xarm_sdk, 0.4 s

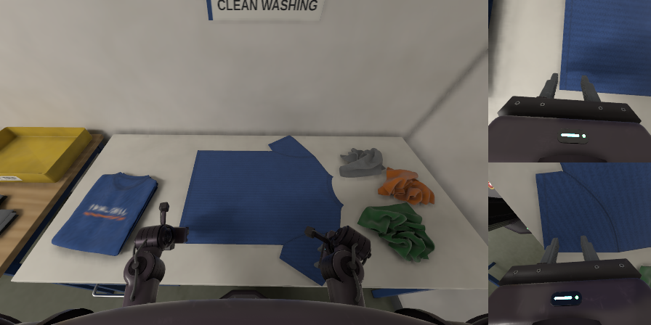R 288 -260 855, 7 5 -100, 90 -44 4, 43. L 377 243 850, 41 0 -91, -1 -100 0, 45. Base. Head 0 50. Camera 129 0 1551, 64 0 -77, 0 -100 0
right.set_servo_cartesian([287.7, -259.8, 854.8, 177.5, -4.2, 64.1])
right.set_gripper_position(332)
left.set_servo_cartesian([376.8, 243.1, 849.9, -180.0, -24.4, -0.7])
left.set_gripper_position(351)
base.move(0.0, 0.0, 0.0)
head.move(0.0, 49.9)

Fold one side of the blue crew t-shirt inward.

right.set_servo_cartesian([266.1, -259.3, 837.6, 178.8, -1.3, 79.7])
left.set_servo_cartesian([367.4, 233.8, 839.0, -179.9, -28.1, -0.7])
base.move(0.0, -0.1, 0.0)
